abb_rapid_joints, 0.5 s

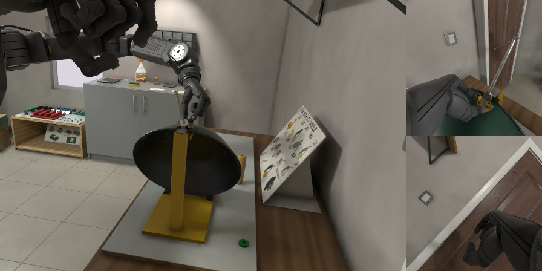R joints 84 63 -56 113 42 -65 50, 603 -278 509, 64 0 -77, 77 0 64, 11, tips 14 23 91, 14 56 92, 5 36 62, -8 34 55, -17 33 50. L joints 102 60 -104 88 128 -48 1, 568 217 314, -22 -49 -85, -91 41 0, 0, tips 12 -31 104, 13 -49 105, 6 -37 57, -8 -34 51, -18 -34 46. Torso joints 785. Base. Camera 701 -532 538, -11 94 -33, 99 15 8
T_ROB_R: MoveAbsJ [84.2,63.2,-55.6,113.3,41.9,-64.8,50.2], vmax, fine, tool0;
T_ROB_R: g_MoveTo 10.7;
T_ROB_R: Set_thumb [14.3,22.9,90.9];
T_ROB_R: Set_index [14.4,56.1,92.0];
T_ROB_R: Set_middle [5.0,36.2,62.2];
T_ROB_R: Set_ring [-7.9,33.6,55.3];
T_ROB_R: Set_little [-17.4,33.2,50.4];
T_ROB_L: MoveAbsJ [102.1,59.7,-104.5,88.4,127.6,-47.6,1.2], vmax, fine, tool0;
T_ROB_L: g_MoveTo 0.0;
T_ROB_L: Set_thumb [11.7,-30.9,104.0];
T_ROB_L: Set_index [13.3,-48.8,105.3];
T_ROB_L: Set_middle [5.7,-36.8,57.1];
T_ROB_L: Set_ring [-8.4,-34.3,50.8];
T_ROB_L: Set_little [-18.5,-34.1,45.9];
Set_torso [784.5];
Set_base [0.0,0.0,0.0];

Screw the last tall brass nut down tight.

T_ROB_R: MoveAbsJ [84.1,63.3,-55.6,113.4,41.8,-64.7,50.3], vmax, fine, tool0;
T_ROB_R: g_MoveTo 10.8;
T_ROB_R: Set_thumb [14.2,23.1,90.8];
T_ROB_R: Set_index [15.0,55.3,92.0];
T_ROB_R: Set_middle [5.0,36.3,62.3];
T_ROB_R: Set_ring [-8.0,33.6,54.9];
T_ROB_R: Set_little [-17.7,33.2,49.8];
T_ROB_L: MoveAbsJ [111.2,63.0,-114.5,100.2,107.9,-36.6,32.9], vmax, fine, tool0;
T_ROB_L: g_MoveTo 2.5;
T_ROB_L: Set_thumb [11.6,-28.9,104.0];
T_ROB_L: Set_index [13.1,-51.1,105.7];
T_ROB_L: Set_middle [5.7,-36.7,57.0];
T_ROB_L: Set_ring [-8.4,-34.3,51.8];
T_ROB_L: Set_little [-18.2,-34.1,45.8];
